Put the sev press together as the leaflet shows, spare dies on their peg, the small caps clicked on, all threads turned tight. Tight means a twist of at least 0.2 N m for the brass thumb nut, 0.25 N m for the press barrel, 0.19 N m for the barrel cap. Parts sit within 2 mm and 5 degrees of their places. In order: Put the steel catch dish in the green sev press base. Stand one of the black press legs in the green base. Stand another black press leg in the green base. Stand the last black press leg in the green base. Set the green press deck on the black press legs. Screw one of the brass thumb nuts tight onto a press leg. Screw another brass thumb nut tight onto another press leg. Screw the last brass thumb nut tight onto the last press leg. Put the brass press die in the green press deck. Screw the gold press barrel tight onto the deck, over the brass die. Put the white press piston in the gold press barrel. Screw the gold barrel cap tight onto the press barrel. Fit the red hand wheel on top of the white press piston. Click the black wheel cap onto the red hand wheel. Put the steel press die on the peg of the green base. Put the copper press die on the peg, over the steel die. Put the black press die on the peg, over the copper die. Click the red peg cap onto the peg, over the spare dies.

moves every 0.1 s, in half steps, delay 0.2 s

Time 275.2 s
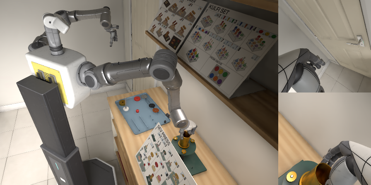C536 R575725442499600499582501557048t513517634i526581635m507582635r489546560e527592417 L449650623500600500485500401104t509510633i525388635m506387635r489387631e358600609

Rt501528494
Rt501528494
Rt501528494
Rt501523496i498491499m500491498
R496500498500498500500t500509499i499496499m500496499
R496502498500496500500t500499500i501500500m500501500
R495502497500494500500i500501500
R496502495500490500500i500501500m500501500
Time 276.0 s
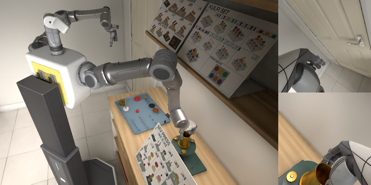C536 R575725442500600500581501558049t513516634i526582635m507583635r489546560e527592417 L449650623500600500485500401104t509510633i525388635m506387635r489387631e358600609

R497500496500474500500t500499500
R500498496500456500500t500498500i500502500m500502500
R499498497501446498500t499495500i500506500m500505500r500499503
R496498498501444498500t500497500m500504500r500498506
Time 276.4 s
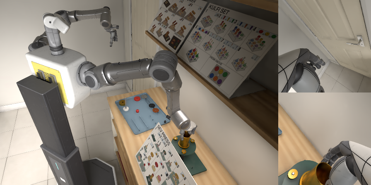C536 R575725442499600499573501569053t513515634i526584635m506585635r489546560e527593416 L449650623500600500485500401104t509510633i525388635m506387635r489387631e358600609

R495498502503436499500t500499500i500503500r500498508
R495498502502426501500t500501500r500498507e514536499
R494498499502420501500r500499505
R495500497502408501500i499500500
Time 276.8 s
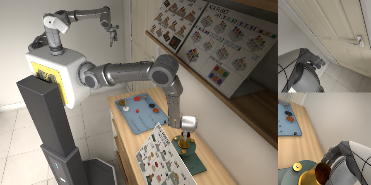C536 R575725442501600499537501593061t512512634i526589635m506589635r489544567e527596414 L449650623500600500485500401104t509510633i525388635m506387635r489387631e358600609

R496498500502398501500
R494498494501390503500r500500501
R495498493501386503500
R497498494499384502500
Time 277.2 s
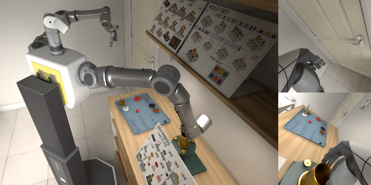C536 R575725443501600500472501596060t512512634i525589635m506589635r489543571e530607411 L449650623500600500485500401104t509510633i525388635m506387635r489387631e358600609

R497498496497386501500
R497496501497386501500
R497496501498384504500
R497496501498384504500
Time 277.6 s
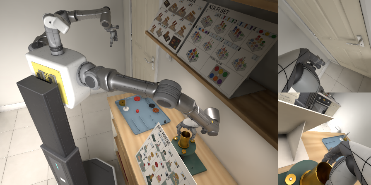C536 R575725442502600500411501545060t512512634i525589635m506589635r489543571e533624410 L450650623500600500485500401104t509510633i525388635m506387635r489387631e358600609

R497496501497384501500
R497494501498384499500
R497494501498384499500
R496494500497384501500
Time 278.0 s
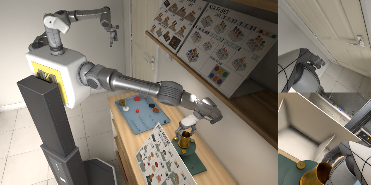C536 R575726442501600501406501466060t512512634i525589635m506589635r489543571e537629418 L449650623500600500485500401104t509510633i525388635m506387635r489387631e358600609

R496496500497384501500
R497496501500384500500
R496496503500386500500
R496494503500420500500
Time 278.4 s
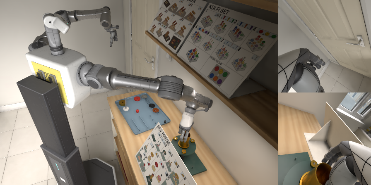C536 R575725442500600500461500408060t512512634i525589635m506589635r489543571e537623419 L449650623500600500485500401104t509510633i525388635m506387635r489387631e358600609

R495494502498466499500
hold
R497500501500500500500
hold
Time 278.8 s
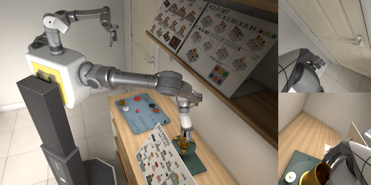C536 R575725442500600500506500400060t512512634i525589635m506589635r489543571e535616418 L449650623500600500485500401104t509510633i525388635m506387635r489387631e358600609

Rt500501500i500499500m500499500
R496496498500502500500t501505500i500496500m500495500
R496496498500504500500i500495500
R496496498500504500500t501505500i500495500m500495500
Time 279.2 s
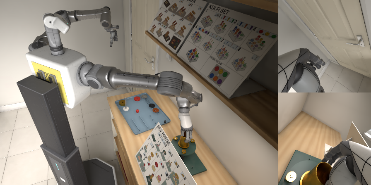C536 R575725442500600500506500400059t512513634i525589635m506588635r489543571e536616418 L449650623500600500485500401104t509510633i525388635m506387635r489387631e358600609

R496498498500504500500t500499500i500495500m500495500
R498498499500504500500t500499500i500495500m500495500
R497498501500508500500t500508499i500497499m500497499r500500499
R497498501500540500500t502520497i500494499m500494498r500500497
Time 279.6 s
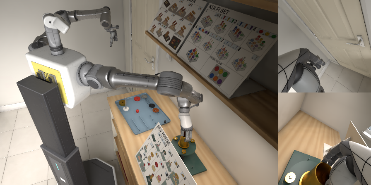C536 R575725442500600500503500400051t513515634i525583636m506583636r489543571e536616418 L449650623500600500485500401104t509510633i525388635m506387635r489387631e358600609

R497498501500582500500t502529494i499489498m500489496
R498498499500608500500t502526494r500500497
R498498499500616500500t502527494i498486497m500486496r500500497
R496496498501616498500t502526495i498486498r500500497
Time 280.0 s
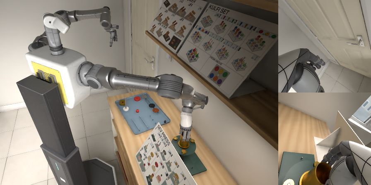C536 R575725442500600500465500406048t513518634i526583635m507583635r489543569e537621419 L449650623500600500485500401104t509510633i525388635m506387635r489387631e358600609

R496496498501616498500t502525495r500500497
R496498498500616500500t502526495r500501497
R496498498500616500500t502526494r500501497
R496498498501616498500t502527494r500501497
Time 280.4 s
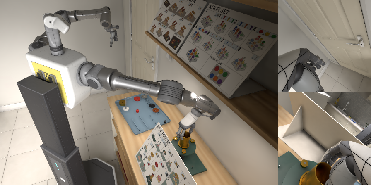C536 R575725442500600500408500462048t513518634i526583635m507582635r489543565e537628419 L449650623500600500485500401104t509510633i525388635m506387635r489387631e358600609

R496498498503616499500t502527494r500501498
R496496498503616499500t502527494r500501498e478462461
R496496498503616499500t502527494r500502499
R496496500501616498500t502527494
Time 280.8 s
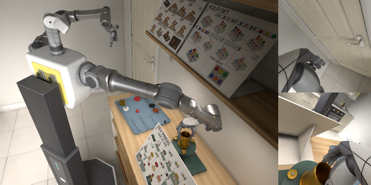C536 R575725442499600500409500541048t513518634i526582635m507582635r489545561e534629413 L449650623500600500485500401104t509510633i525388635m506387635r489387631e358600609

R497496501501616498500t502527494
R497496501501614498500t502527494
R497496501501608498500t502527494
R498496499499600497500t502527494m499488497
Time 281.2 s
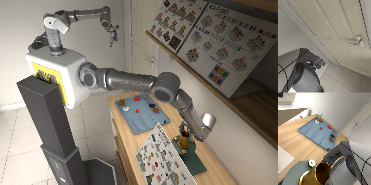C536 R575725442499600500468500595048t513518634i526582635m507582635r489547561e530613409 L449650623500600500485500401104t509510633i525388635m506387635r489387631e358601609

R498496499499586497500t503528494i499488498
R498496499499578497500t503528494
R499496497498572499500t503528494e492470507
R497496496498568499500t503528494
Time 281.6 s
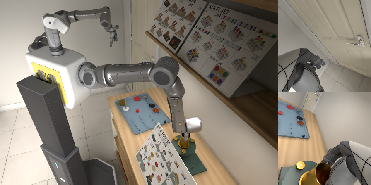C536 R575725442500600501534499594048t513517634i526581635m507581635r489547561e529599415 L449650623500600500485500401104t509510633i525388635m506387635r489387631e358601608

R496496498498564499500t503528494
R496496498497560501500t503528494e502482522
R496496500497540501500t503527494
R494496499497518501500t503527494
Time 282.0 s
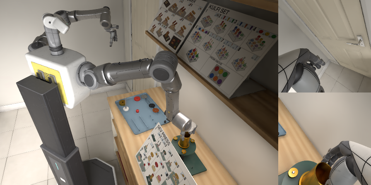C536 R575725442501600501574499568048t513517634i526582636m507581635r489547561e528594417 L449650623500600500485500401104t509510633i525388635m506387635r489387631e358600609

Rt503528494
Rt503528494
Rt503528494
Rt503528494
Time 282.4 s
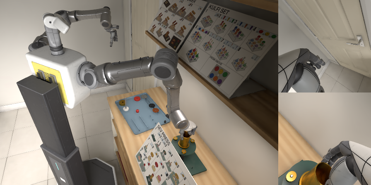C536 R575725442500600500582500557048t513518634i526582636m507581635r489547561e528592419 L450650623500600500485500401104t509510633i525388635m506387635r489387631e358600609

Rt502517498i499492499m500492498
R496496498500498500500t500503500i500498500m500498500
R496496498500496500500t500499500i500501500m500501500
R496498498500492500500
R496498498500482500500t500499500i500501500m500501500
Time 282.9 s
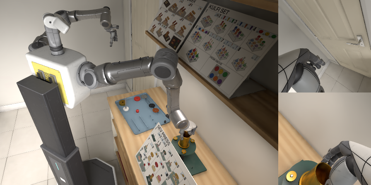C536 R575725442500600500581500558050t513516634i526583636m507582636r489547561e528592419 L449650623500600500485500401104t509510633i525388635m506387635r489387631e358600609

R499496497500462500500
R499496497501446498500t499496500i500504500m500504500
R498498499501438498500t499496500i500505500m500506500r500498504
R497498501503430499500t500497500m500505500r500497507
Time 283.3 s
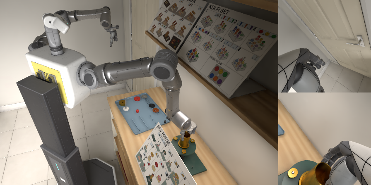C536 R575725442500600499569501573053t513515634i526584636m506584636r489547561e528593418 L449650623500600500485500401104t509510633i525388635m506387635r489387631e358600609

R496498500502422501500t500500499i499502500r500497507
R491500500502416501500t500501500r500499506
R493498501502408501500t500501500r500500504
R494498499502398501500
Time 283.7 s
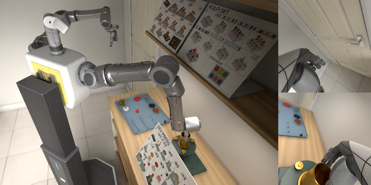C536 R575725443501600499524500597061t512512634i526589636m506589636r489543568e529598415 L449650623500600500485500401104t509510633i525388635m506387635r489387631e358600609

R494498494501392503500t500501500
R495500493499390502500r500500501
R495500493499390502500
R497498496499388502500
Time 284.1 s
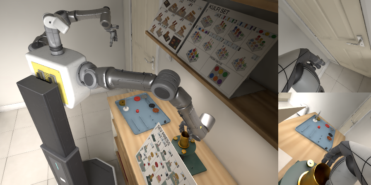C536 R575725443501600501454500589060t512512634i525589636m506589636r489544571e530611409 L449650623500600500485500401104t509510633i525388635m506387635r489387631e358600609

R496496498496390503500
R497496501496390503500
R496496503497388501500
R497496501499388502500
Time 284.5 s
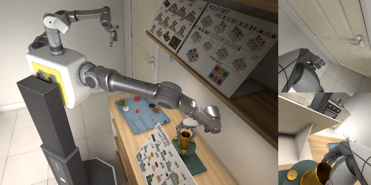C536 R575726442501600501404501530060t512513634i525589636m506589636r489544571e534627412 L450650623500600500485500401104t509510633i525388635m506387635r489387631e358600609

R496494500497388501500
R496494500497388501500
R497494501498388499500
R497496501500388500500
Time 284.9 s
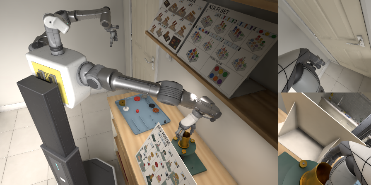C536 R575726442500600501412501452060t512513634i525589636m506589636r489544571e537629418 L449650623500600500485500401104t509510633i525388635m506387635r489387631e358600609

R497496501499388502500
R496496500497396501500
R496494500498432499500
R495496502500472500500
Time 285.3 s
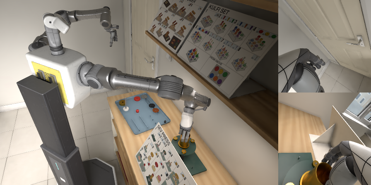C536 R575726442500600500471500404060t512513634i525589636m506589636r489544571e537622419 L449650623500600500485500401104t509510633i525388635m506387635r489387631e358600609

hold
R497498501
Rt500502500i500499500m500498500
R496496498500502500500t501505500i500496500m500494500
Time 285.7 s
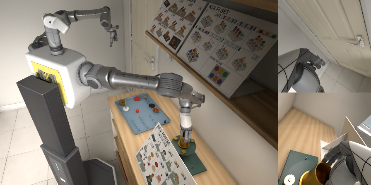C536 R575725442500600500492500400060t512513634i525589636m506589636r489544571e536618418 L449650623500600500485500401104t509510633i525388635m506387635r489387631e358600609

R496498500500504500500
R496498498500504500500t501504500i500495499m500494499
R496498498500504500500t500499500i500495500m500494500
R496498498500506500500i500499500m500499500
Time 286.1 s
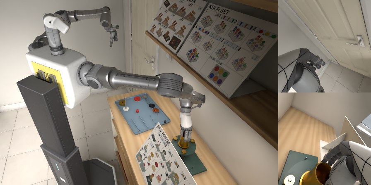C536 R575725442500600500490500400052t513516634i525586636m506584636r489544571e536618418 L449650623500600500485500401104t509510633i525388635m506387635r489387631e358600609

R497498501500512500500t501510499i500497500m500496499r500500499
R497498501501548498500t502521497i499493499m500492497r500500497
R498496499501588498500t502527495i499487498m500487496
R496498498500610500500t502525495r500500497
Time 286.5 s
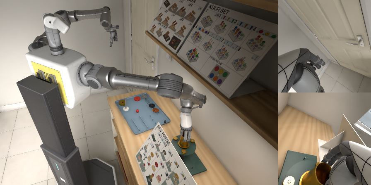C536 R575725442499600500483500402050t513517634i526584636m507583636r489544571e536619419 L449650623500600500485500401104t509510633i525388635m506387635r489387631e358600609

R496498498500614500500t502526495i499485498m500485496r500500497
R496498498500614500500t502526494i499485497r500500497
R496498498500614500500t502526494r500500497
R497496496500616500500t502526494i498486497r500501497
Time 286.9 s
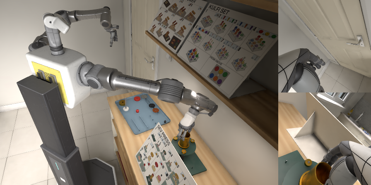C536 R575725442500600500419500441048t513518634i526583636m507582635r489544567e537627420 L450650623500600500485500401104t509510633i525388635m506387635r489387631e358600609

R497498496500614500500t502526494r500501497
R497498496501616498500t502527494r500501497
R496496498501614498500t502526494
R496496498503614499500t502526494r500501498
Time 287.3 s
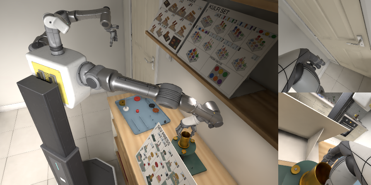C536 R575726442500600499402500518048t513518634i526582635m507582635r489545563e536630415 L449650623500600500485500401104t509510633i525388635m506387635r489387631e358600609

R496496498503614499500t502527494
R498494499503616499500t502527494r500502499
R497494501501616498500t502527494
R497496501501608498500t502527494
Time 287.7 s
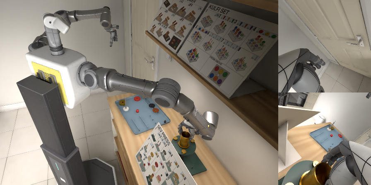C536 R575726442499600500445500584048t513518634i526582635m507582635r489546561e531620408 L449650623500600500485500401104t509510633i525388635m506387635r489387631e358600609

R498496499499600497500t502527494
R498496499499590497500t502528494i498488498m499487496
R496496498498580499500t502528494
R497496496498572499500t502528494
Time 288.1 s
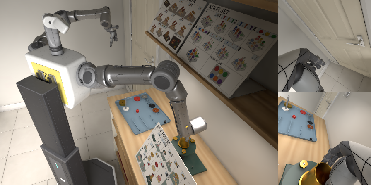C536 R575726442500600501517499599048t513517634i526581635m507581635r489547560e529602413 L449650623500600500485500401104t509510633i525388635m506387635r489387631e358600609

R497496496498570499500t502528494
R496496498498568499500t502528494
R496496498498566499500t502528494
R496496498498562499500t502528494e505486532
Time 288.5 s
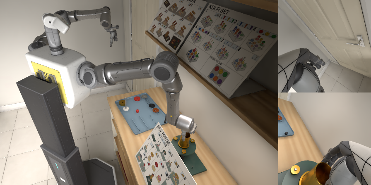C536 R575726442500600501564499577048t513517634i526582635m507581635r489547560e529595418 L449650623500600500485500401104t509510633i525388635m506387635r489387631e358600609

R494496499497544501500t502528494
Rt502528494
Rt502527494
Rt502528494
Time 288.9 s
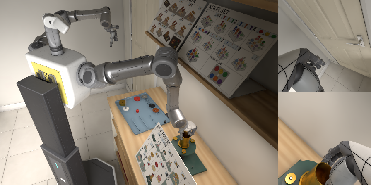C536 R575726442500600500587500549048t513517634i526582635m507581635r489547560e529592423 L450650623500600500485500401104t509510633i525388635m506387635r489387631e358600608

Rt502528494
Rt502527494
Rt501517497i499492499m500492498
R496496498500498500500t500503500i500499500m500498500
R496496498500496500500t500499500i500501500m500501500
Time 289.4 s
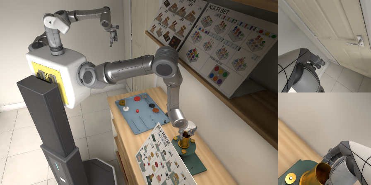C536 R575726442500600500587500549048t513518634i526582635m507581635r489547560e529592423 L449650623500600500485500401104t509510633i525388635m506387635r489387631e358600609

R496496498500492500500
R496496498500482500500t500499500i500501500m500501500
R497496496501460498500
R498496499501442498500t499496500i500504500m500504500
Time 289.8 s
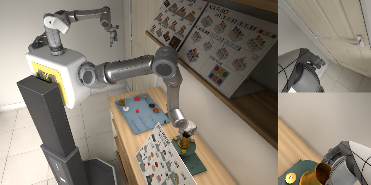C536 R575726442500600500586500551052t513516634i526584636m507583636r489547560e529592423 L449650623500600500485500401104t509510633i525388635m506387635r489387631e358600609

R498498499503432499500t499496500i500505500m500506500r500498504
R498498499502430501500t500498500i500504500r500499505
R494500499502428501500i500501500r500499506
R494498499500426500500t500501500r500499506
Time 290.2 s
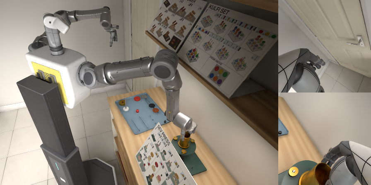C536 R576725442501600500562500578058t512512634i526587636m507587636r489546561e529594419 L449650623500600500485500401104t509510633i525388635m506387635r489387631e358600609

R494498499502418501500m500499500
R496498500502410501500r500498504
R493498496502400501500t500501500
R494498494502394501500
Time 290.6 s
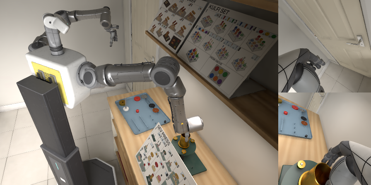C536 R575725443501600500513500599060t512512634i526589636m507589636r489545569e529601414 L449650623500600500485500401104t509510633i525388635m506387635r489387631e358600609

R495498493499390502500
R497500494498388504500
R497498496498388504500
R496498500499388502500
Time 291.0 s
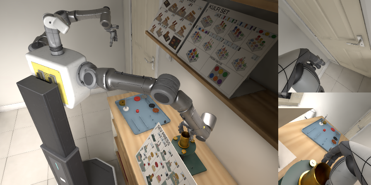C536 R575725442502600501443500582059t512513634i526589636m507588636r489543571e530618407 L449650623500600500485500401104t509510633i525388635m506387635r489387631e358600609

R496496500497388501500
R496494500497388501500
R497494501497388501500
R497496501497388501500
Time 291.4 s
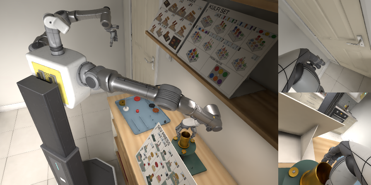C536 R575726442501600501401501516059t512513634i526589636m507588636r489543571e535630413 L450650623500600500485500401104t509510633i525388635m506387635r489387631e358600609

R497496501497386501500
R496494500497386501500
R496494500500386500500
R496496500500388500500
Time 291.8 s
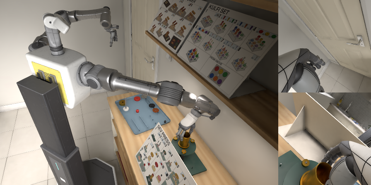C536 R575726442500600500419501441059t512513634i526589636m507588636r489543571e537629419 L449650623500600500485500401104t509510633i525388635m506387635r489387631e358600609

R497494501498416499500
R496494500498458499500
hold
hold
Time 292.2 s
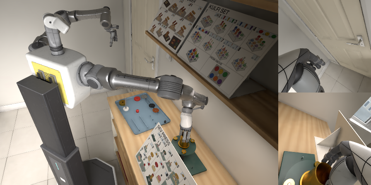C536 R575726442500600500480500402059t512513634i526589636m507588636r489543571e536621418 L449650623500600500485500401104t509510633i525388635m506387635r489387631e358600609

Rm500499500
R498498499500502500500t501504500i500496500m500496500
R496498500500504500500t501505500i500495500m500494500
R496498500500506500500i500495500m500494500
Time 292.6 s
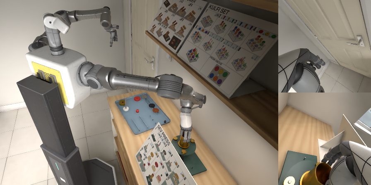C536 R575726442500600500485500401059t512513634i526589636m507588636r489543571e536620418 L450650623500600500485500401104t509510633i525388635m506387635r489387631e358600609

Rt500499500i500495500m500494500
R496498498500504500500t500501500i500499500m500499499
R496498498500512500500t501511499i499496499m500495498r500500499
R497498501500550500500t502522496i499492498m500491497r500500497
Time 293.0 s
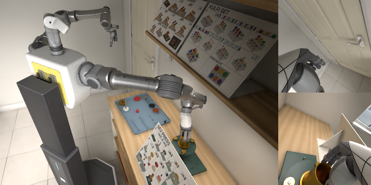C536 R575726442500600500482500402051t513516634i526584636m507583636r489543571e536621418 L449650623500600500485500401104t509510633i525388635m506387635r489387631e358600609

R497498501500590500500t502528494i499488498m500488497
R498498499500610500500t502526495r500500497
R496496498500614500500t502526495i498485498m500486497r500500497
R496496498501616498500t502525494m500485496r500500497
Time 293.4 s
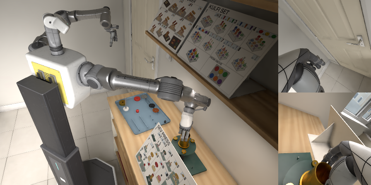C536 R575726442500600500451500413048t513518634i526583635m507583635r489543569e537625419 L449650623500600500485500401104t509510633i525388635m506387635r489387631e358600609

R496498498501616498500t502526494r500500497
R496498498501616498500t502526494r500501497
R496498498503614499500t502526494m499486496r500501497
R496496498503614499500t502527494i498487497r500501497
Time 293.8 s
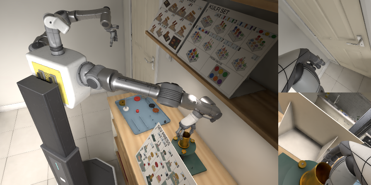C536 R575726442500600499403500476048t513518634i526582636m507582635r489543565e536631417 L449650623500600500485500401104t509510633i525388635m506387635r489387631e358600609

R496496498501616498500t502527494r500501498e478456461 Le509502500
R496496498501616498500t502527494
R497496501501612498500t502527494r500502499
R497496501501602498500t502527494
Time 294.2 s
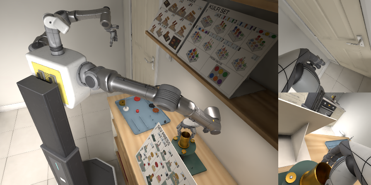C536 R575726442499600499416500555048t513518634i526582635m506582635r489545561e532627409 L449650623500600500485500401104t509510633i525388635m506387635r489387631e358600609

R498496499501588498500t502527494
R497496501501580498500t502527494i498487498m500487497
R496496500501576498500t502527494
R494496499500494500500t502527494m500490497
